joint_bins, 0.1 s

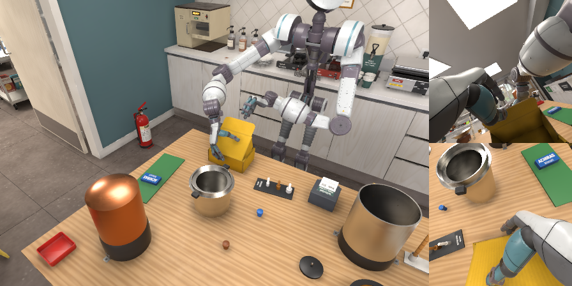R joints 60 37 -55 78 73 -71 67, 748 -147 121, -35 67 -65, 72 -26 -64, 117, tips 22 -8 152, 30 128 154, 6 130 155. L joints 41 15 -80 115 -62 -82 82, 555 -165 247, 86 -8 -50, -50 -4 -87, 22, tips 21 -37 153, 30 -79 155, 6 -79 155. Torso joints 555. Base. Camera 1755 476 1000, -66 -48 -58, -58 81 0

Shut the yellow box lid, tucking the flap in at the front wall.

128 128 128 128 128 128 128 248 128 128 128 128 128 128 128 128 128 129 128 129 126 129 129 129 43 128 128 128 128 128 128 128 128 128 128 128 128 128
